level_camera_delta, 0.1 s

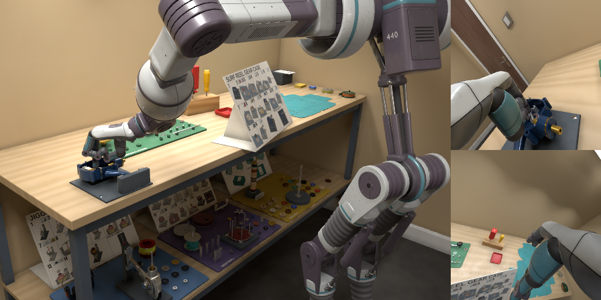R 165 17 1769, 0 100 0, -44 0 90, 119, tips 21 -14 152, 30 130 154, 6 130 155. L -374 526 1180, -38 93 -4, 92 38 8, 0, tips 29 -54 100, 26 -60 153, 8 -54 93. Base. Camera 584, 1 37 93, 100 -3 0

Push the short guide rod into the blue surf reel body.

R500500500t500500500 L500500500501502500500t500500499i500499500m500500500 B500500500
